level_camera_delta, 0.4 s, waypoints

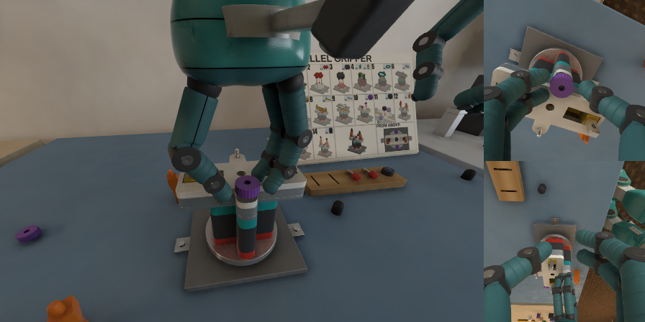R 209 26 183, -31 95 -5, 24 2 -97, 24, tips 0 -21 145, 12 20 147, -12 20 147. L 3 101 135, 0 100 1, -88 0 -47, 30, tips 0 24 145, 12 -23 147, -12 -23 147. Base. Head -9 30. Camera 250, 0 51 86, 100 0 0

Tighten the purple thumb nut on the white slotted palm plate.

R500500500500500500501t500500500i500500500m500499500 L502500498499402499501t500500500i500499500m500500500 B500500500 E501500
